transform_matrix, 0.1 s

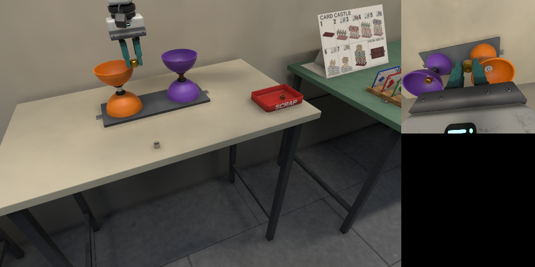R 754 275 197, -1 0 -100, 1 100 0, 24. Base. Camera 20 346 461, 74 -27 -61, -38 -93 -5
matrix: -1.000 0.012 -0.008 0.754 0.012 1.000 0.001 0.275 0.008 0.001 -1.000 0.197; gripper: 0.024
base: 0.000 0.000 0.000

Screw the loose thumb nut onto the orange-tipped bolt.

matrix: -0.998 -0.067 0.000 0.791 -0.067 0.998 0.001 0.308 -0.001 0.001 -1.000 0.203; gripper: 0.000
